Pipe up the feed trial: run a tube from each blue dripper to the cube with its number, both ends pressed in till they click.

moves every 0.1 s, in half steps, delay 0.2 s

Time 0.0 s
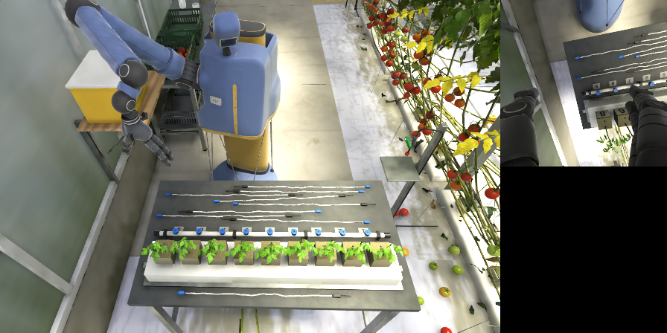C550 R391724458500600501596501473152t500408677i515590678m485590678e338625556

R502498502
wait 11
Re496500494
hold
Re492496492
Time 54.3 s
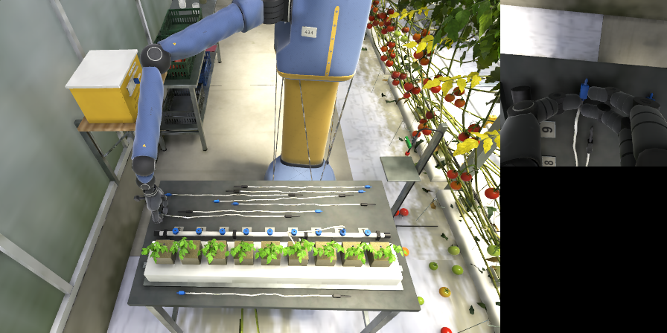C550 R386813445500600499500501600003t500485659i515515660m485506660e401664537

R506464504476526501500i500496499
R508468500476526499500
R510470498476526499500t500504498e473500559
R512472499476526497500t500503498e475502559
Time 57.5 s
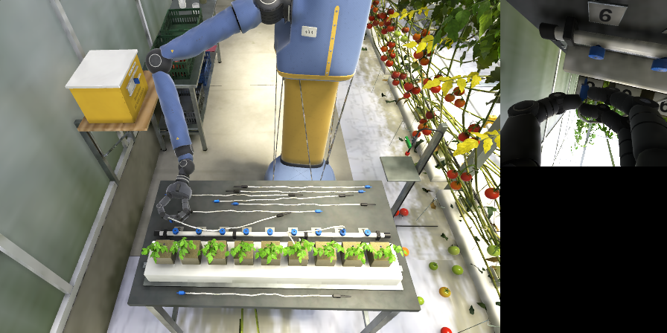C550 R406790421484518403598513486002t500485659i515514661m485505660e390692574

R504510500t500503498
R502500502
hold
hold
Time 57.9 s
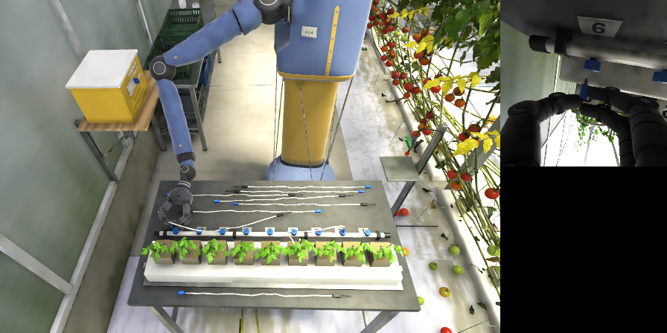C550 R407795419484515403598510485002t500485659i515515661m485505660e393698571

hold
hold
hold
hold
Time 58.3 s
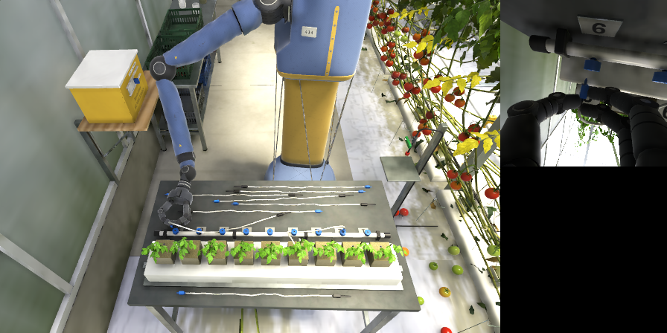C550 R407795419483515403598510485003t500485659i515515661m485505660e394698571

R506502500500500498500
R510508496502502496500
R510508498
R506506500
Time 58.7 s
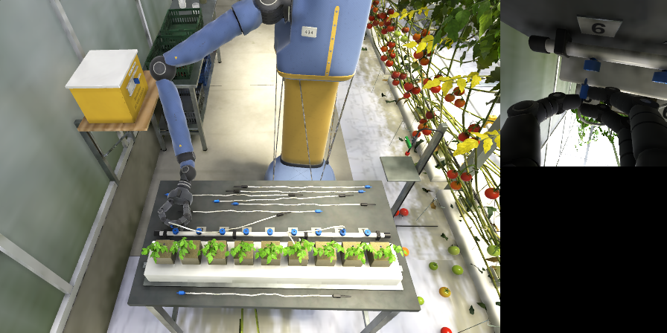C550 R407795419484516403598509485003t500485659i515515661m485505660e394698570

R502506502
R502508502
R504506506
R504504508
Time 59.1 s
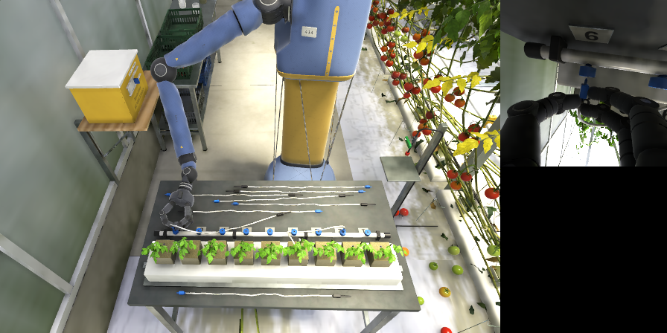C550 R408798418483517403598508484003t500485659i515515661m485505660e395699569

R504504508t500504498
Rt500505498i500495498
Rt500506497m500497498
Ri500494497m500496498
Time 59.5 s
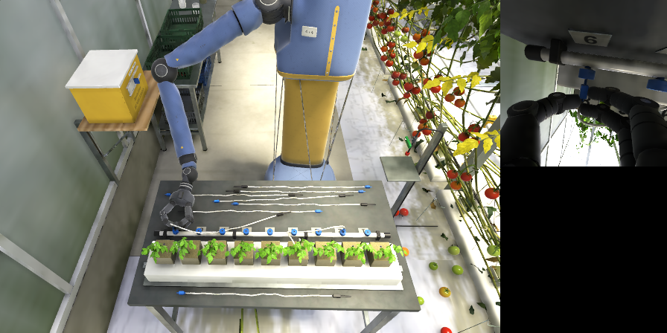C550 R408798419483516403598509484003t500484659i515515661m485505660e395700569

R502502504t500507497i500493497
R502496504
R504488504m500496498
R504480502
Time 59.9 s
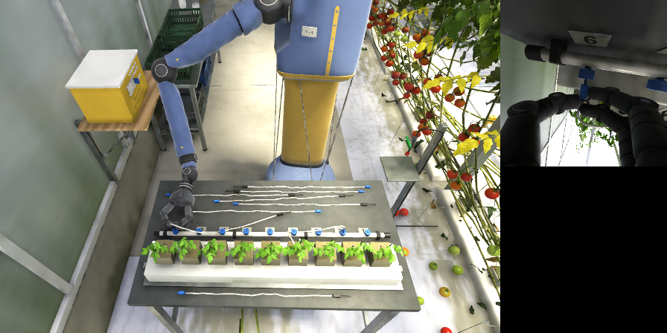C550 R408798419483517403598509484002t500485659i515514661m485504660e395700569

R502476500502500498500t500505497i500495497m500497498
R500486498504500498500t500503498i500496498m500498499
R498494496504498500500
R500498496
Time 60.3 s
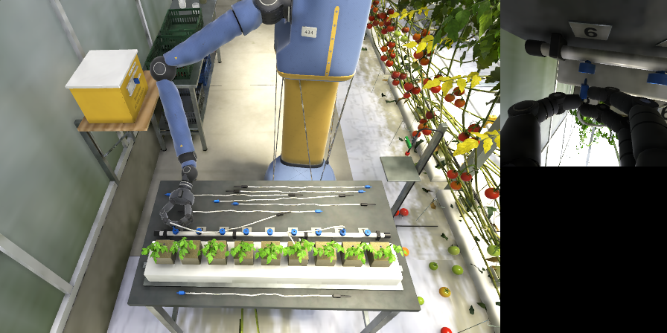C550 R408796419483518403598508484002t500485659i515514661m485505660e393698571

R500498500502500500500
R502496502
hold
hold
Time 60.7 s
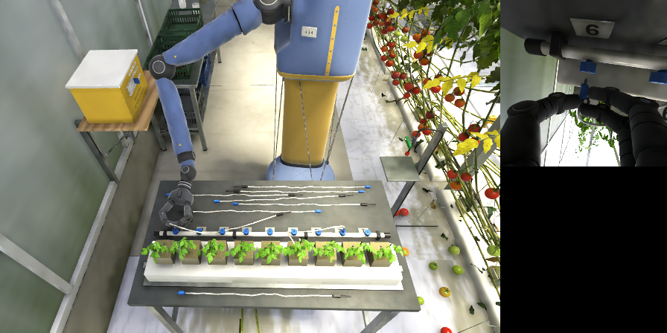C550 R408796418484520403599508485003t500485659i515515661m485505660e393697571

hold
hold
R504504502496500500500
R506512504492500502500e517524483
R504512504t500504498
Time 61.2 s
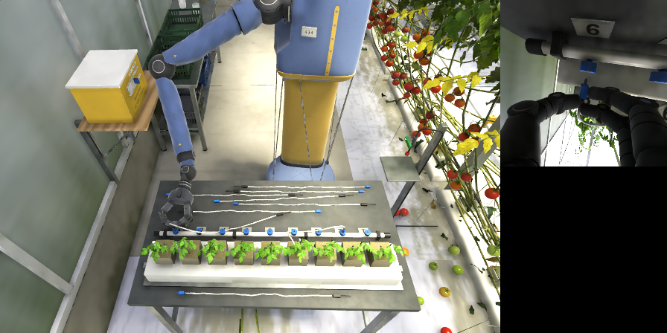C550 R408796418484520403599508485003t500485659i515515661m485505660e393696571

R504508502
R504504504
R504504506t500505498
Ri500495498
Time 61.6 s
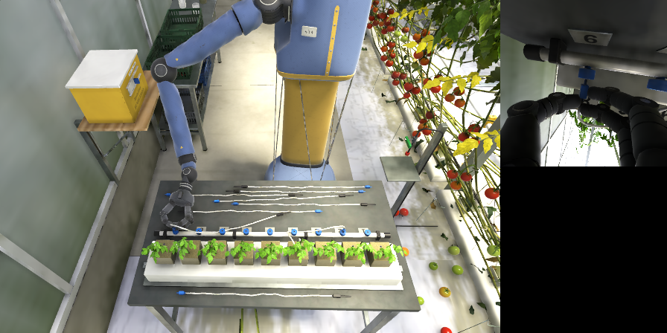C550 R408798418483517403598508485003t500485659i515514661m485505660e395699569

Rt500506497i500494497m500496498
hold
Rt500507497
Ri500493497
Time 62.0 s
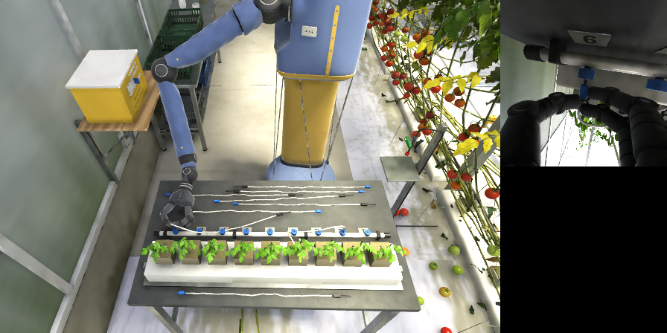C550 R408798419483517403598508485002t500485659i515514661m485505660e395700569

R504492504
R504482504
R500480500502500498500t500506497i500494497
R500486498506500498500t500504498i500495498m500498499
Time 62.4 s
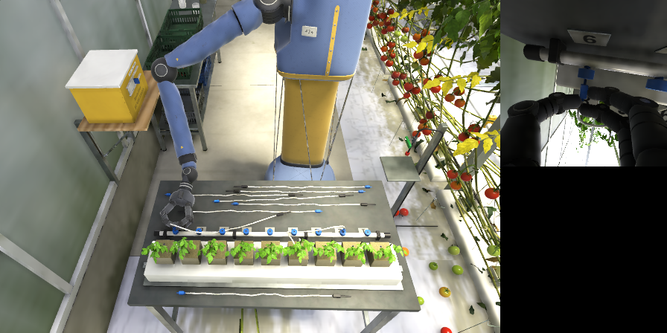C550 R408798419483517403598509485002t500485659i515514661m485505660e395699569

Ri500496498
hold
hold
hold
